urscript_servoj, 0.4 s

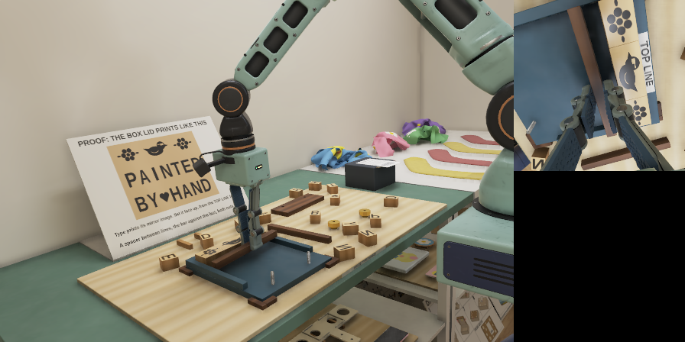R joints -7 33 22 107 -22 45 -47, 461 186 59, 0 -6 -100, 100 0 0, 13. Torso joints 294. Base. Camera -134 728 379, 70 -68 -22, -71 -70 -8
servoj([-0.1293, 0.5835, 0.3927, 1.8681, -0.3825, 0.7871, -0.8253])
rq_move(231)
set_torso([0.294])
set_base([0.000, 0.000, 0.0000])

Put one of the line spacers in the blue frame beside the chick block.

servoj([-0.0802, 0.5982, 0.4128, 1.8964, -0.3580, 0.7185, -0.8673])
rq_move(241)
set_base([0.000, 0.000, -0.0001])
